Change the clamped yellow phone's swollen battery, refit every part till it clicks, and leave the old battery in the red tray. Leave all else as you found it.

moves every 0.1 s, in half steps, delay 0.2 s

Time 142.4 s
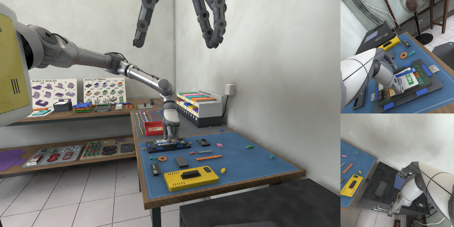C515 R503490327500600500600500505103t509490633i525612635m507613635r489613631e482453240 L494583437488599492469504595016t516472622i517427624m507453580r489457571e422494489

L497496497502462501500
L496496498500462500500
L498498499500462500500
L498498499500460500500
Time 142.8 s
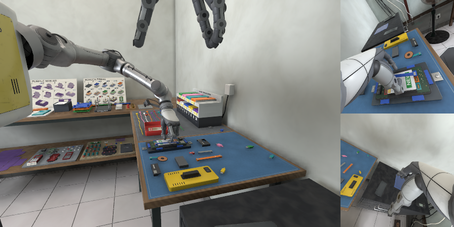C515 R503489327500600500600500505103t509490633i525612635m507613635r489613631e482453240 L494583437489599490447502585016t516472622i518426624m507453580r489457571e417490490

L499496497501460498500
L496498498501462498500
L495498496500462500500
L495496496500460500500
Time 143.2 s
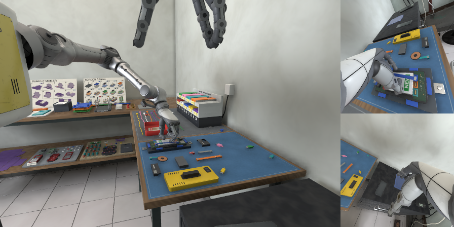C515 R503490327500600500600500505103t509490633i525612635m507613635r489613631e482453240 L494582437492599488425502566016t516473622i518426624m507453580r489457571e413486491

L497498497500460500500
L497498497500460500500
L498498499502460501500
L498498499503460499500
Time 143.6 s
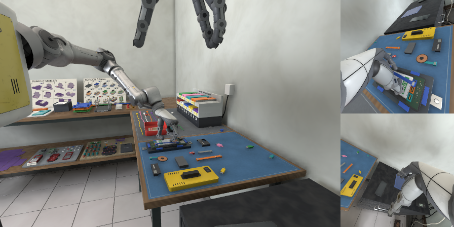C515 R503489327500600500600500505103t509490633i525612635m507613635r489613631e482453240 L494582436494599486410501544016t516473622i518426624m507453580r489457571e406491493

L499498497501462498500
L498498499501462498500
L497498497500462500500
L497498497502460501500
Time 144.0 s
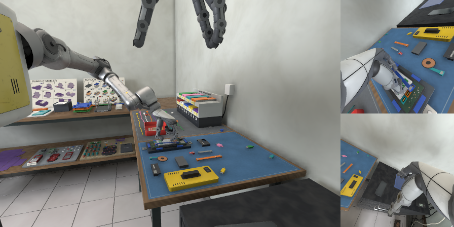C515 R503489327500600500600500505103t509490633i525612635m507613635r489613631e482453240 L494582436498599486401501517016t516473622i518426624m507453580r489457571e400501492

L499498497502460501500
L499496497502462501500e503540488
L496498498502468501500
L497498497500476500500
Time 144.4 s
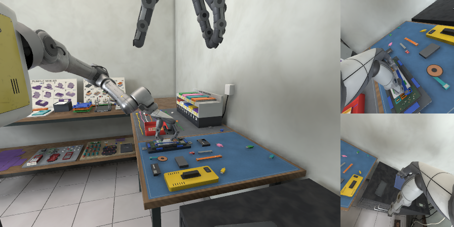C515 R503489327500600500600500505103t509490633i525612635m507613635r489613631e482453240 L494582436502599486401500489016t516473622i518426624m507453580r489457571e397511490

L497498497500486500500
hold
hold
hold
